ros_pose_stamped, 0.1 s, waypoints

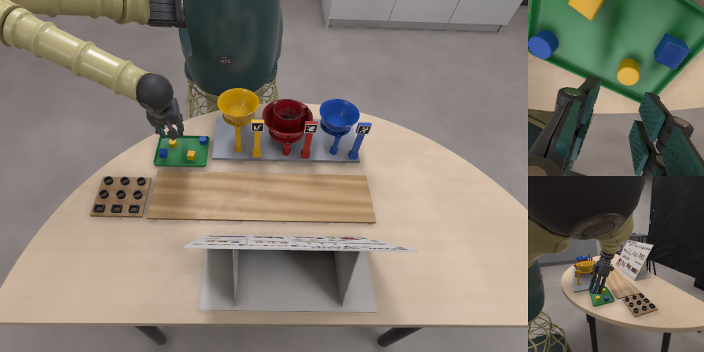R 478 -151 76, -39 -7 -92, 18 -98 0, 40. Camera 1191 101 827, -58 3 -81, 0 100 4
pose: {position: {x: 0.4780, y: -0.1509, z: 0.0763}, orientation: {x: 0.975, y: 0.088, z: -0.201, w: 0.016}}
gripper: {position: 0.0396}

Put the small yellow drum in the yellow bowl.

pose: {position: {x: 0.4788, y: -0.1563, z: 0.0646}, orientation: {x: 0.975, y: 0.082, z: -0.206, w: 0.019}}
